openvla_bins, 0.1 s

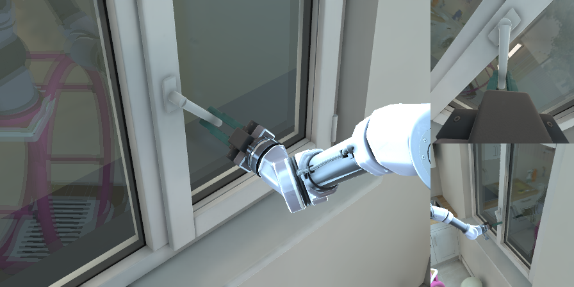R -10 -49 1150, -62 -46 64, 57 -82 -4, 17. Camera 1999, -5 -80 -60

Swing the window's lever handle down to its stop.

124 132 127 119 122 138 0
